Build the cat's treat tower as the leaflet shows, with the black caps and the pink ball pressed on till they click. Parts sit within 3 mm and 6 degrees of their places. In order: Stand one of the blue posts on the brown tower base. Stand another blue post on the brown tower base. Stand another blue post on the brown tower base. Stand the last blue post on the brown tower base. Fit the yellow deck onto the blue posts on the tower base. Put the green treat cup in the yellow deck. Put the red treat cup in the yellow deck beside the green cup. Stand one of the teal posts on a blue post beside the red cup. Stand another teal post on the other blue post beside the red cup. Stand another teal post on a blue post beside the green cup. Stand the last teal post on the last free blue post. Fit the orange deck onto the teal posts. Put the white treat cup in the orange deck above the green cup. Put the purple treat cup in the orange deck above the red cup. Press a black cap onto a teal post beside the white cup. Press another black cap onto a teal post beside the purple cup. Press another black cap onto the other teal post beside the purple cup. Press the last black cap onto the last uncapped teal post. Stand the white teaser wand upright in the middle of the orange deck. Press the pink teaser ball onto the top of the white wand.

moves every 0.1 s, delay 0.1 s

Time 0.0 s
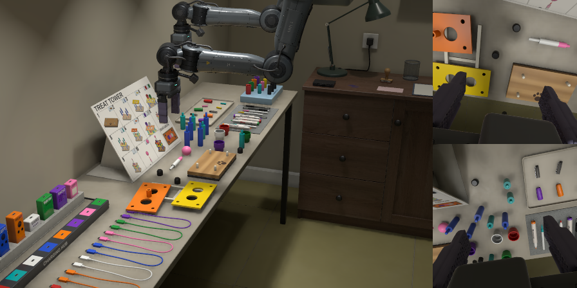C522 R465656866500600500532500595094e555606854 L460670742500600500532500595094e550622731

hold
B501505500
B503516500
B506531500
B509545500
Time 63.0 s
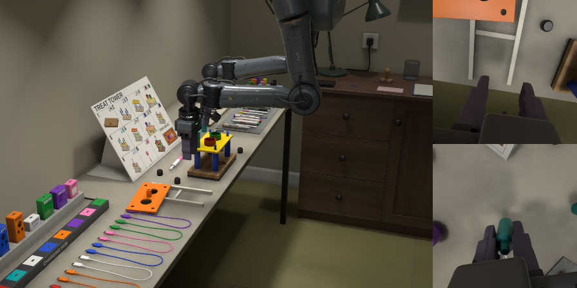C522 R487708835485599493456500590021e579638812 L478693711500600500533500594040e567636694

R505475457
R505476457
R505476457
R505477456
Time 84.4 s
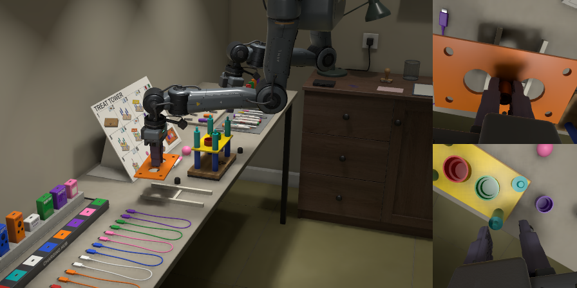C522 R509677785483598494463499593036e600637824 L453695707499600505523495597016e542638702

R497520546501517503500 L527467529501502506500
R498530544501517504500 L526468530501502506500
R497534542500517504500 L527471531501502506500
R497535541500517504500 L529476533501502505500
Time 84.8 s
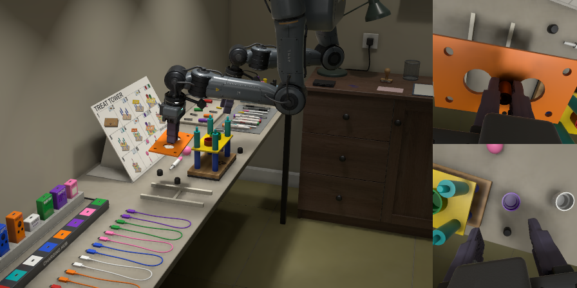C522 R508686805478597500488497599058e607636824 L465681720490599506526497597016e557638699

R497535540501517504500 L531482534500502501500e508497472
R497535542501517505500 L534488536499502497500
R497534543500517505500 L536494537497502495500
R499534540499517505500 L537499537497503494500
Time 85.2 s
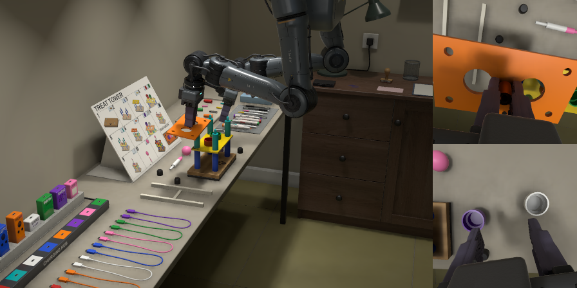C522 R507701823472596506514498599058e611635811 L480674736489599505529498596016e561636687

R498528532500514504500 L536500537497503494500
R498520523500509503500 L534502536497502494500
R499510513500505502500 L524508526498501495500
L514514515499501497500
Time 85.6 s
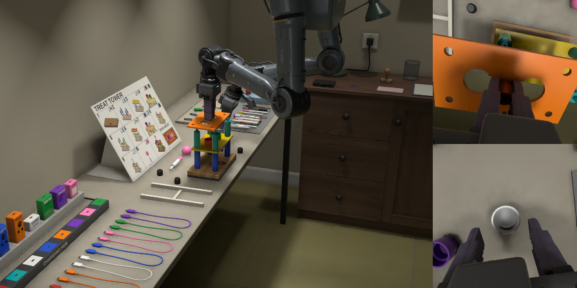C522 R506712836469594510532500595058e606635803 L495674752498600501532500595016e555637684

L507510506
L501503502500500499500
L499500500
L499500500
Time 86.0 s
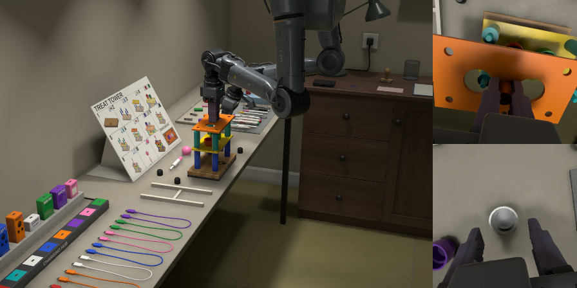C522 R506712836469594511532500595058e606635803 L498678754500600500532500595016e555637686

L499500501
L498500512
L498501523
L498501526
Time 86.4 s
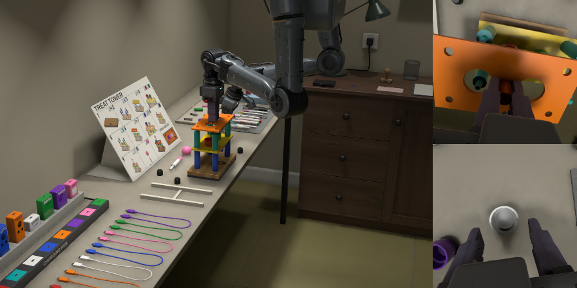C522 R506712836469594511532500595058e606635803 L497678758500600500532500595016e554637687

L498501522500500501500
L499502513
L500503505
L500505500
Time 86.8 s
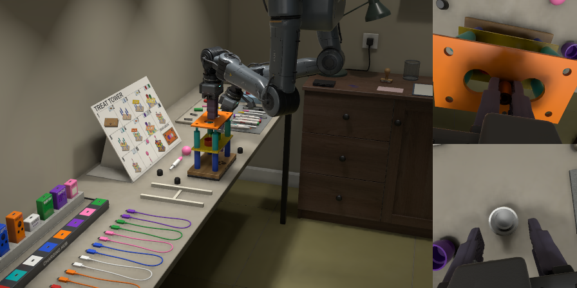C522 R506712836469594511532500595058e606635803 L497679766499600500532500595016e548638693

L500507499
L500508500
L500507500
L500507500
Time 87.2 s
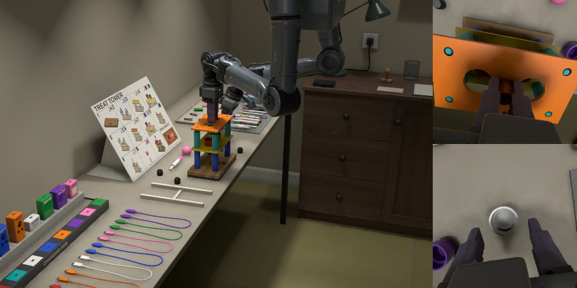C522 R506712836469594511532500595058e606635803 L497682766500600500532500595016e549638693

L500507500
L500504500
hold
hold
R496510501
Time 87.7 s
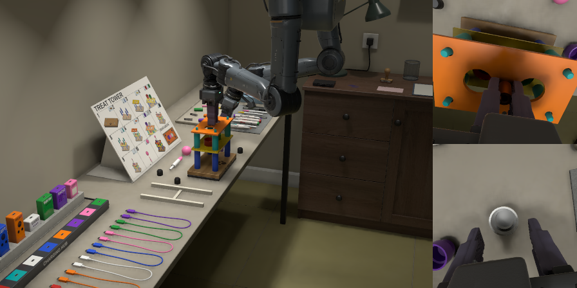C522 R506712836469594511532500595058e606635803 L497684766500600500532500595016e550638693

R493520502
R492521502
R494518501
R496510501
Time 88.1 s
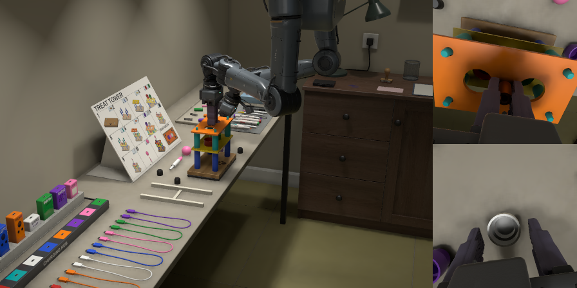C522 R504719837469594511532500595058e602636804 L497684766500600500532500595016e550638693

R499503500
hold
R500500500500500500483 L500500500500500500514
hold
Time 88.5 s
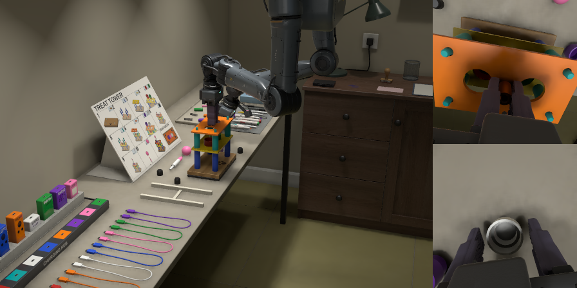C522 R503721837469594511532500595058e600637804 L497684766500600500532500595016e550638693

hold
hold
hold
hold
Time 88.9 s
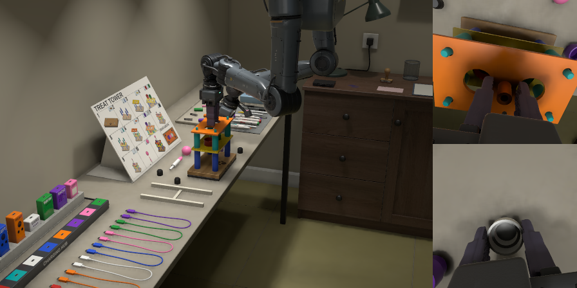C522 R503721837469594511532500595042e600637804 L497684766500600500532500595030e550638693

R501498499 L500498500
R503487496500498500500 L500487500
R504475491500494500500 L499476497
R502468481500489499500 L493474483501500503500
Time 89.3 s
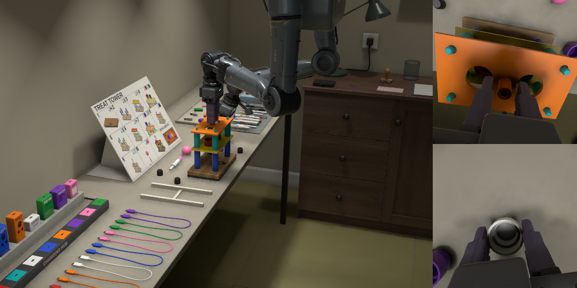C522 R503717836468594510530500595042e602636804 L497680766500600500532500595030e549638693

R499464472500485498500 L487480468501500506500
R498463467499483497500 L484492458502500507500
R497463469499482498500 L482502455503500507500
R497463470500482499500 L482507454503499508500
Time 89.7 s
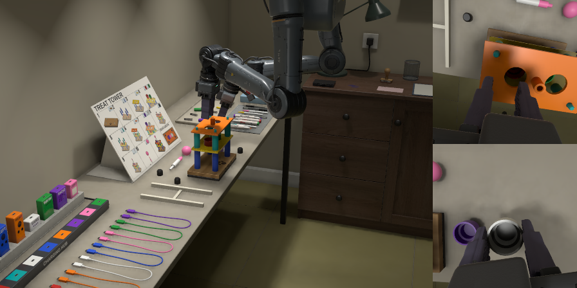C522 R503701824470595502507500600042e608635805 L491674751491600503532500595030e552637683

R497462468500482499500 L482508454503499508500
R497462468499482499500 L482508455503500508500
R497463469499482500500 L482508457502500508500
R496466466499482500500 L485507464501499507500
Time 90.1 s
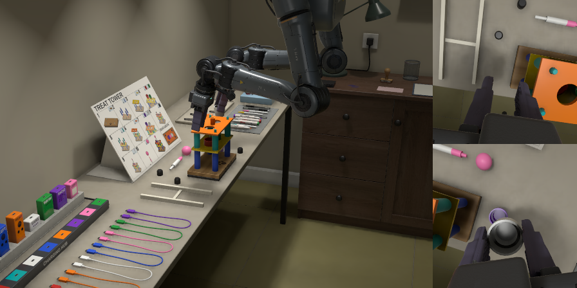C522 R502684810471596494479500598042e609635807 L483677731480598508532499595030e569633679

R495470462499482500500 L490505474501499505500
R495478457499483501500 L494503487
R495486454499483501500 L498501496
R495493452499482501500
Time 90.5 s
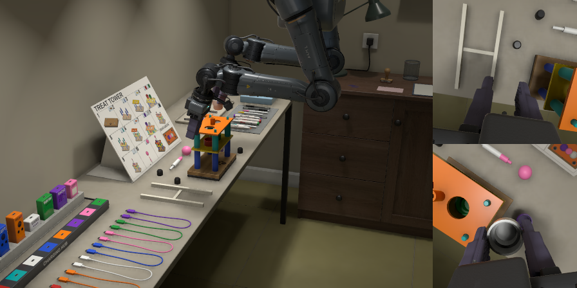C522 R501673792473595485454501589042e605636805 L479679721474596509531500595030e580632689

R495499453499483502500
R497508465499488502500
R499514480499492501500
R499510492
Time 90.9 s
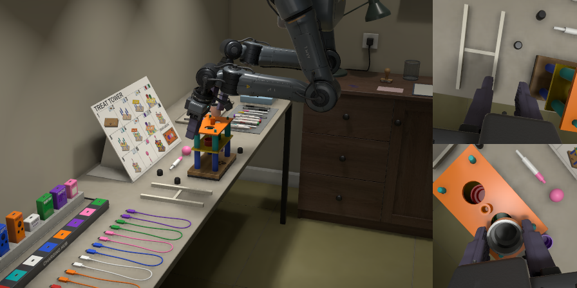C522 R499674775475594479436500577042e600636804 L479679721474596508531500595030e579632688

hold
hold
hold
R500504500
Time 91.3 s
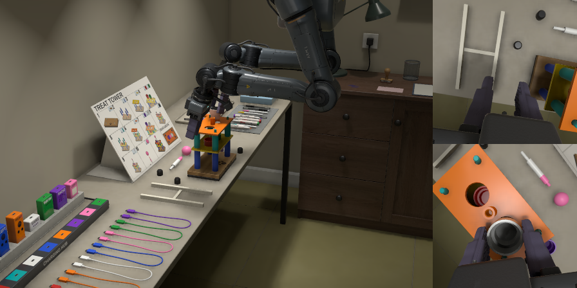C522 R499676773475594478434500575042e600636803 L479679721474596508531500595030e579632688

R500508500501500501500
R500510501
R500510501
R500512500
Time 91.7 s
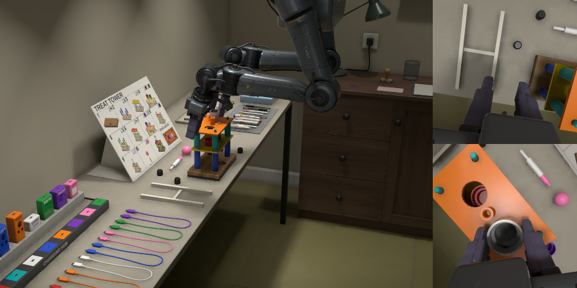C522 R499679774474594479434499575042e601637805 L479679721474596509531500595030e579632688

R500514500
R500509500
hold
hold
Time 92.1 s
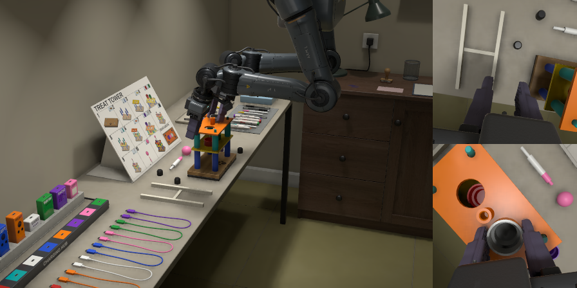C522 R499683773474594479434499575042e601637805 L479679721474596509531500595030e579632688

R501501500500500500509
hold
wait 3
R499499500
R500492501
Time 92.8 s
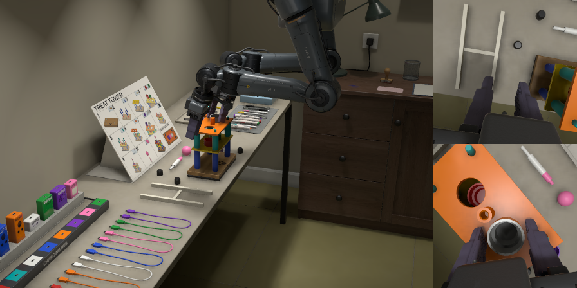C522 R499684773474594479434499575051e601637805 L479679721474596509531500595030e579632688

R501480502
R503473510500503499506
R507473523500509499500
R511481534500514499500
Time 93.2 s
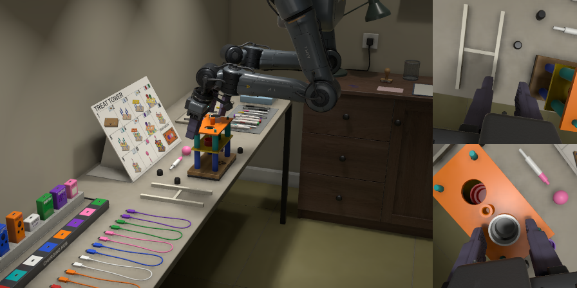C522 R499676776474594479436499576051e602636804 L479679721474596509531500595030e579632688

R515495540501516499500
R514509539501517499500
R511521534500518499500
R508531527500518500500
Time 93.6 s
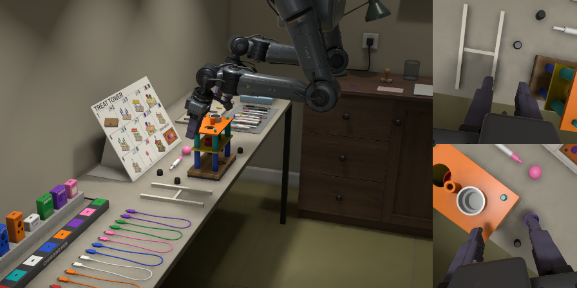C522 R505673792472595486455500589057e610635808 L479679721474596509531500595030e579632688

R506538520501517500500
R505541516501517500500
R503541514500517501500e504499511
R501542511500517501500e500501500
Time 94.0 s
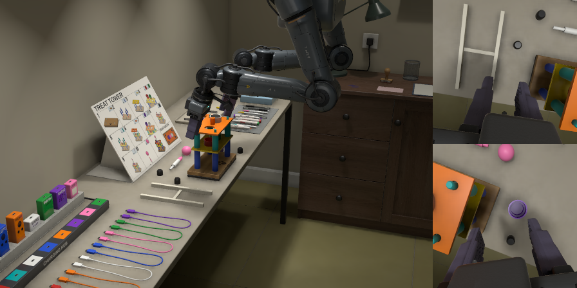C522 R508689801469595494481499598057e614634816 L479679721474596509531500595030e579632688

R497542508500518502500e494502496
R494537507500514502500e490503494
R493529504e489503494
R495519502500501500500
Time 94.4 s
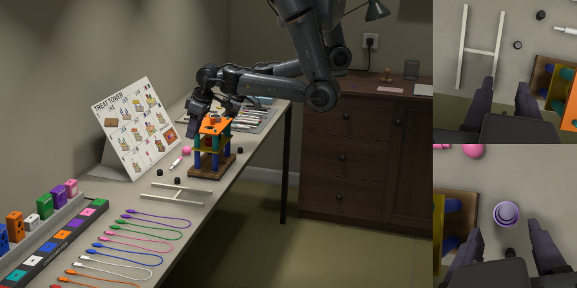C522 R507707806467594502505500600057e612635815 L479679721474596508531500595030e579632688

R498508500
hold
R500500500
hold
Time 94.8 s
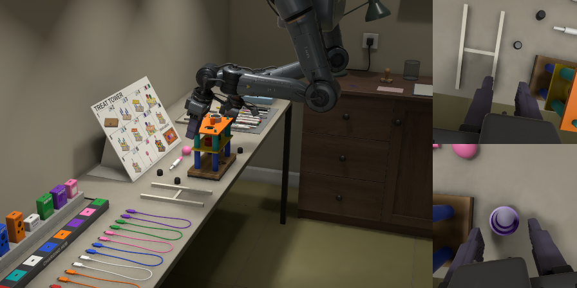C522 R505712806467594502506500600057e610635813 L479679721474596509531500595030e579632688

R498505500
R494514500
R492520500
R492520500
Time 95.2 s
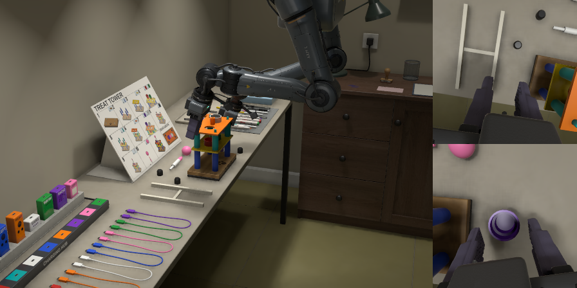C522 R504716806467594502506500600057e608636813 L479679721474596509531500595030e579632688

R495515500
hold
hold
R501500500500500500483
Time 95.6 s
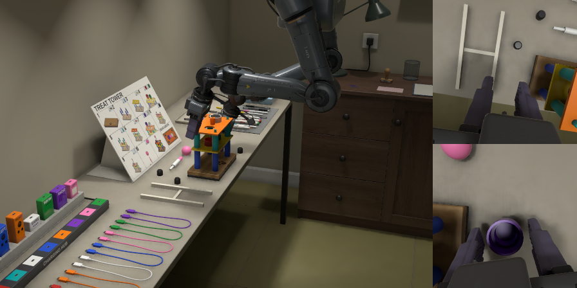C522 R502721806467594502506500600057e604637812 L479679721474596509531500595030e579632688

hold
hold
hold
R501498500
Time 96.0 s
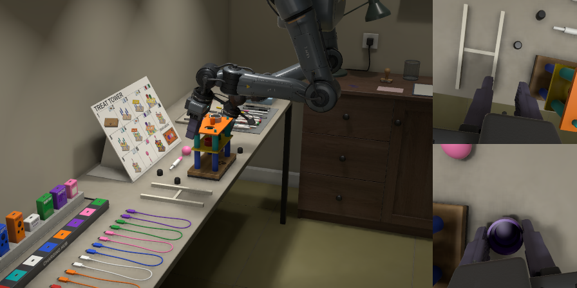C522 R502721806467594502506500600042e604637812 L479679721474596509531500595030e579632688

R505486500
R509473500
R513461499
R514453496
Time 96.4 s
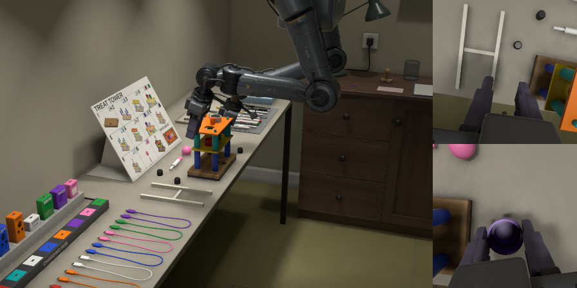C522 R505713806467594502506500600042e608636813 L479679721474596509531500595030e579632688

R511450491500494499500
R506451486500488499500
R499452481500486499500
R494454476500485498500
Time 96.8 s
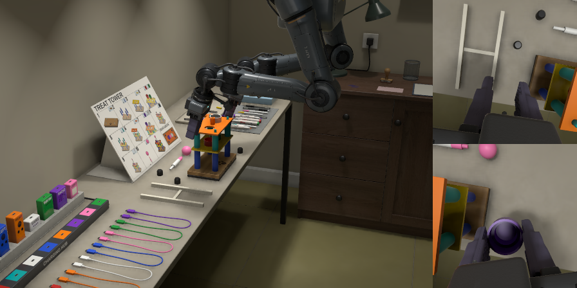C522 R509691801467595498495500600042e615634819 L479679721474596509531500595030e579632688

R490455474500485499500
R489456472500485499500
R489457470500485499500
R487460467499485500500
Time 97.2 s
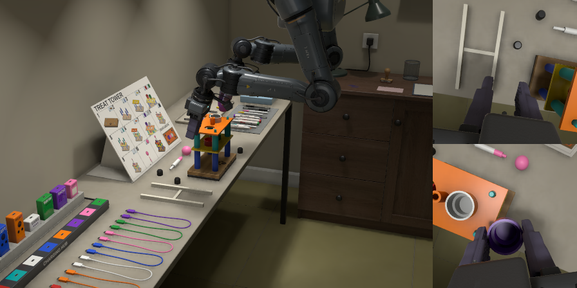C522 R505671790470595492472500596042e606636825 L479679721474596509531500595030e579632688

R485468462499484500500
R484478456499484500500
R482491453500485501500
R482504454500486501500
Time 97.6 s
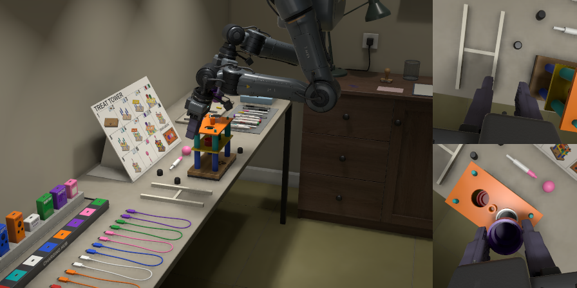C522 R499659772473595484450500587042e592638817 L479679721474596508531500595030e579632688

R486522463499486501500
R491537475498488501500
R497538488499493501500
R500529497
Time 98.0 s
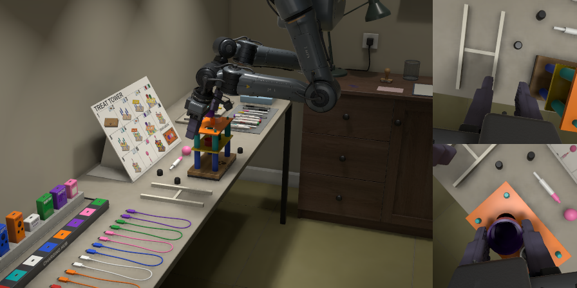C522 R493670757476594478434500575042e587638807 L479679721474596508531500595030e579632688

R500516501
R500506501
hold
hold
